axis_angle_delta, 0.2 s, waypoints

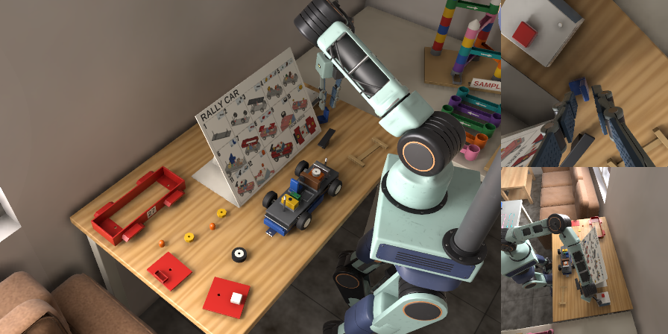R 294 -475 80, 0 0 -100, -84 -54 0, 25. Base. Camera 192 845 1138, 18 -66 -73, -96 -28 1

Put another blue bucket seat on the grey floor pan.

position: 0.0 0.0 -1.8; rotation: -0.93 -0.32 -0.15 0.1
